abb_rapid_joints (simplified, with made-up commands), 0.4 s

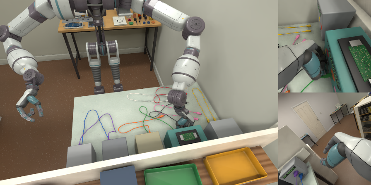R joints -5 60 -7 123 -14 -38 147, 607 -395 161, 74 51 -43, 57 -82 1, 12, tips 22 35 153, 23 80 155, 8 55 93. L joints 89 52 -104 83 53 -59 156, 796 420 30, 46 -32 -82, 6 -92 39, 0, tips 21 -45 131, 30 -71 136, 9 -56 79. Torso joints 536. Base. Camera 1180 29 943, -63 17 -76, 21 98 4
T_ROB_R: MoveAbsJ [-5.3,59.6,-6.8,122.9,-14.0,-38.3,146.6], v10, fine, tool0;
T_ROB_R: g_MoveTo 11.6;
T_ROB_R: Set_thumb [21.9,35.5,153.1];
T_ROB_R: Set_index [23.3,80.5,154.7];
T_ROB_R: Set_middle [8.3,54.5,93.2];
T_ROB_L: MoveAbsJ [88.5,52.3,-103.8,83.1,52.9,-59.4,155.6], v10, fine, tool0;
T_ROB_L: g_MoveTo 0.0;
T_ROB_L: Set_thumb [21.5,-45.1,130.9];
T_ROB_L: Set_index [29.5,-70.7,135.9];
T_ROB_L: Set_middle [8.9,-55.8,78.7];
Set_torso [535.9];
Set_base [0.0,0.0,0.0];

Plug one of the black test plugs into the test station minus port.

T_ROB_R: g_MoveTo 11.7;
T_ROB_R: Set_thumb [21.8,34.8,153.8];
T_ROB_R: Set_index [23.3,81.0,154.8];
T_ROB_R: Set_middle [8.3,54.6,93.3];
T_ROB_L: MoveAbsJ [88.6,52.1,-103.8,82.7,53.3,-59.1,154.8], v10, fine, tool0;
T_ROB_L: g_MoveTo 1.3;
T_ROB_L: Set_thumb [19.9,-41.5,130.5];
T_ROB_L: Set_index [26.3,-73.3,135.5];
T_ROB_L: Set_middle [8.9,-55.8,78.8];
